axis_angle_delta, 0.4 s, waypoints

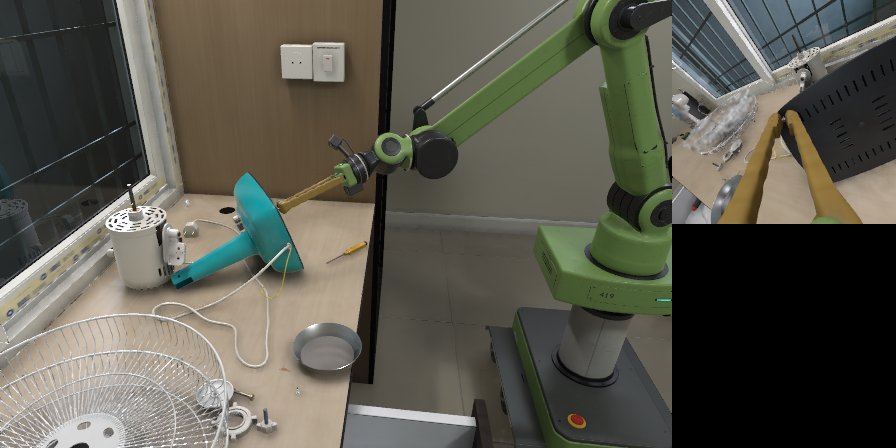R 368 -872 180, 50 -81 -31, -85 -41 -33, 6. Camera 1252 -644 606, -88 -12 -46, -13 99 0

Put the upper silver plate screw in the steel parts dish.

position: 0.0 0.0 0.0; rotation: -0.51 0.80 0.31 45.7; gripper: 0.0
